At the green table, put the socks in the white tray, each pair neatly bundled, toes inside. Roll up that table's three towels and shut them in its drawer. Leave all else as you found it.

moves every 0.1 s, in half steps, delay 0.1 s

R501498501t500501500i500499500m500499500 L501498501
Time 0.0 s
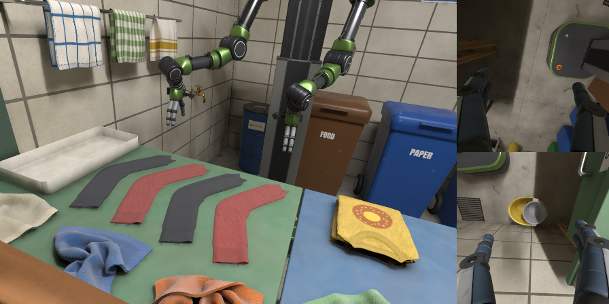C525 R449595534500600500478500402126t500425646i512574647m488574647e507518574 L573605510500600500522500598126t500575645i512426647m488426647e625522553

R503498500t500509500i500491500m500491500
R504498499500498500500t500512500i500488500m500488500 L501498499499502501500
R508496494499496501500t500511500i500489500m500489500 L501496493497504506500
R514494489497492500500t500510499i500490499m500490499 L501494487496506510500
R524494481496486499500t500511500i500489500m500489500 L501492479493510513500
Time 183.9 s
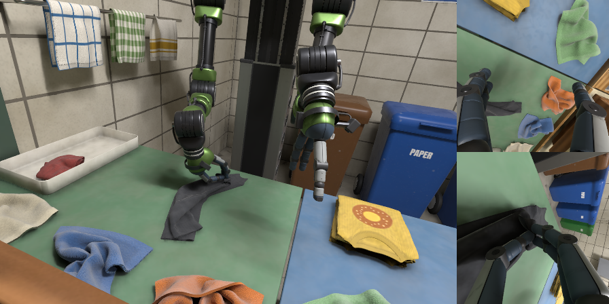C525 R503610437564565541555424535000t500494646i512506648m488506647e479558507 L545565365500599486498486401126t500575645i512426647m488426647e571556461

Rt500487500i500511499m500512500
Rt500487501i500512500m500511501
Rt500494500i500506500m500506500
Rt500498500m500502500
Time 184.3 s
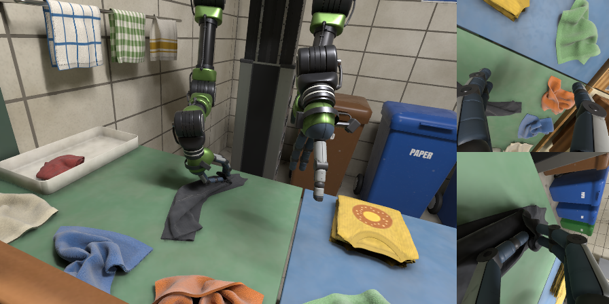C525 R503610437564565541555424535019t500481645i512517646m488517647e479558507 L545565365500599486498486401126t500575645i512426647m488426647e571556461

hold
hold
R497498499498500501500
R491494496495500507500
R485488492489500514500
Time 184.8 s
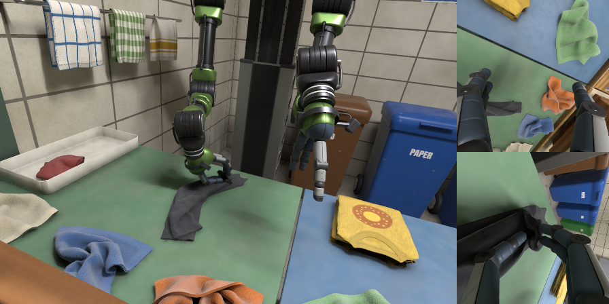C525 R503610437564566541555424535020t500481645i512518646m488518647e479558507 L545565365500599486498486401126t500575645i512426647m488426647e571556461

R485482492485500523500
R488474495482500530500
R495472498479500533500
R498472501476500537500
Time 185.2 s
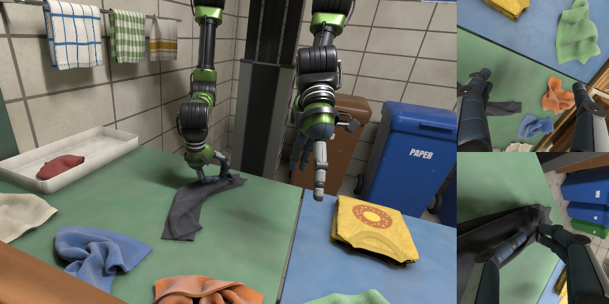C525 R500607435553578534566437542020t500481645i512518646m488518647e481559510 L545565365500599486498486401126t500575645i512426647m488426647e571556461

R507474505475500538500
R518478513475500540500
R531480520475500540500
R539484527475500540500
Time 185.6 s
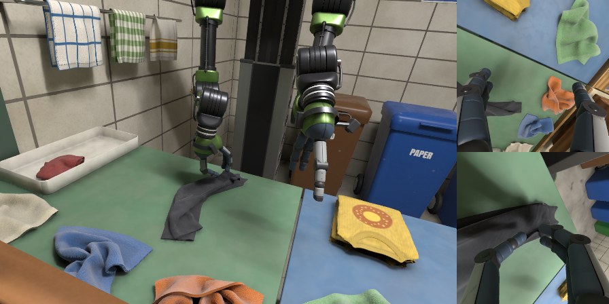C525 R502603436535591522577459549020t500481645i512518646m488518647e483561517 L545565365500599486498486401126t500575645i512426647m488426647e571556461

R545488531475500538500
R546492532475500535500
R545500531478500532500
R542508530481500528500
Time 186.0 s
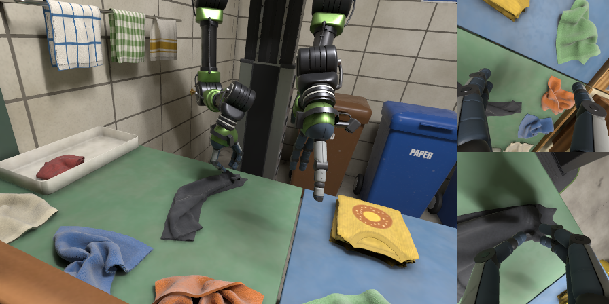C525 R509602441515598509583483553020t500481645i512518646m488518647e484562524 L545565365500599486498486401126t500575645i512426647m488426647e571556461

R539516527483500524500
R534520523486500521500
R525518518490500516500
R518514513
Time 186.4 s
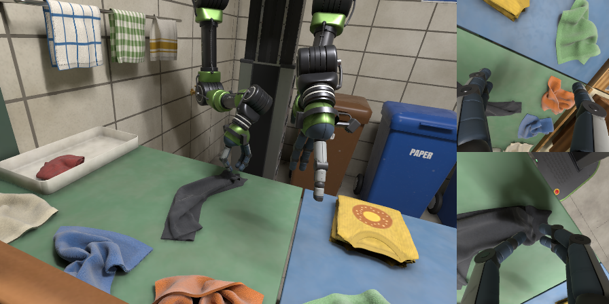C525 R514605444502600501584498553020t500481645i512518646m488518647e485562527 L545565365500599486498486401126t500575645i512426647m488426647e571556461

R510508511
hold
hold
hold
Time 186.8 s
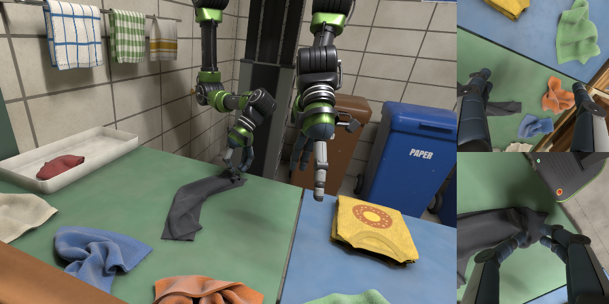C525 R516606445500600500585500553020t500481645i512518646m488518647e485562527 L545565365500599486498486401126t500575645i512426647m488426647e571556461

R500500500498500501500t500499500i500502500m500501500
R497502499497500504500t500492500i500508500m500508500
R495506498497500506500
R492512497496500509500
R492518497494500510500
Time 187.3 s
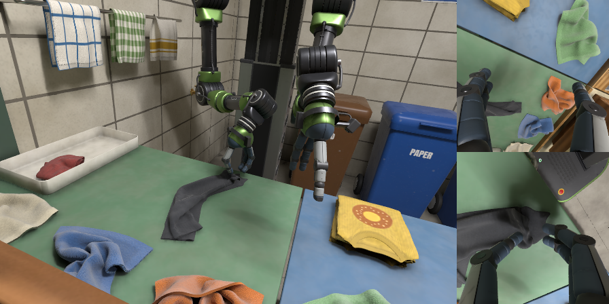C525 R515607444497600498584503553034t500474645i512525646m488525647e485562527 L545565365500599486498486401126t500575645i512426647m488426647e571556461

R493524499
R496528500
R498526501
R498522501498500501500
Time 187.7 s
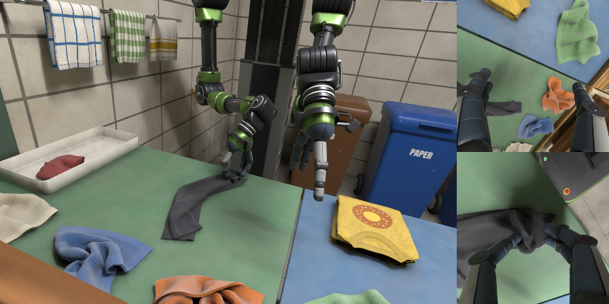C525 R514611444494600497584507553036t500473645i512526646m488526647e485562527 L545565365500599486498486401126t500575645i512426647m488426647e571556461

hold
hold
R501502502
hold
hold
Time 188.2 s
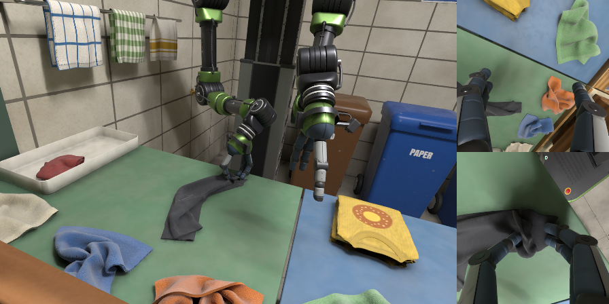C525 R514613444494600496584507553036t500473645i512526646m488526646e485562528 L545565365500599486498486401126t500575645i512426647m488426647e571556461

hold
Rt500505500i500496500m500495500
R498500501
hold
Rt500505500i500496500m500496500
Rt500505500i500496500m500496500
